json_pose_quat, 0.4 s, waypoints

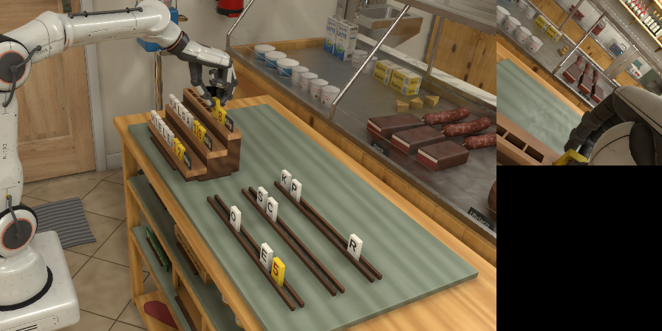R 655 204 195, 18 -11 -98, 98 -3 18, 7, tips 21 50 176, 34 78 178, 9 79 178, -14 60 79, -31 60 72. Base. Camera 86 -1033 784, 42 75 -51, 89 -45 6
{"arm": {"position": [0.655, 0.204, 0.195], "rotation": [0.100, 0.717, 0.690, 0.026], "gripper": 0.007, "thumb": [0.021, 0.050, 0.176], "index": [0.034, 0.078, 0.178], "middle": [0.009, 0.079, 0.178], "ring": [-0.014, 0.060, 0.079], "little": [-0.031, 0.060, 0.072]}, "base": [0.000, 0.000, 0.000]}

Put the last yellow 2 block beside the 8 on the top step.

{"arm": {"position": [0.655, 0.199, 0.189], "rotation": [0.066, 0.720, 0.688, 0.060], "gripper": 0.000, "thumb": [0.023, 0.068, 0.170], "index": [0.032, 0.070, 0.174], "middle": [0.009, 0.071, 0.174], "ring": [-0.014, 0.061, 0.079]}, "base": [0.000, 0.000, 0.001]}
